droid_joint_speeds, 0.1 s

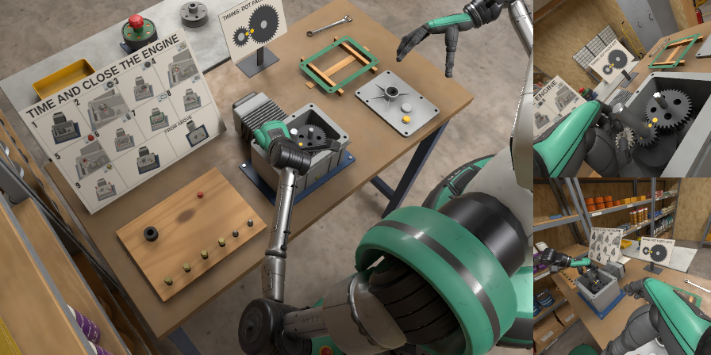R joints 0 38 23 103 93 -95 -4, 369 -305 1128, -30 64 -71, 91 42 0, 96, tips 15 -12 123, 21 106 124, 4 106 125, -13 107 122, -28 104 102. L joints 21 32 -46 108 13 -54 32, 479 52 982, 20 -8 -98, -90 38 -21, 3, tips 18 -34 106, 19 -59 108, 6 -45 63, -10 -43 56, -22 -42 51. Torso joints 436. Base. Camera 5 471 1926, 39 -32 -87, -63 -78 0

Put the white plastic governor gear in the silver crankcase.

[-0.01, 0.00, 0.01, 0.00, 0.00, 0.00, 0.00, 0.00, 0.000, 0.000, 0.000, 0.000, 0.000, 0.000, 0.000, 0.000, 0.000, 0.000, 0.000, 0.000, 0.000, 0.000, 0.000, -0.01, -0.01, 0.00, 0.00, -0.02, 0.01, 0.00, 1.00, 0.000, 0.000, 0.000, 0.000, 0.000, 0.000, 0.000, 0.000, 0.000, 0.000, 0.000, 0.000, 0.000, 0.000, 0.000, 0.000, 0.000, 0.000, 0.00]
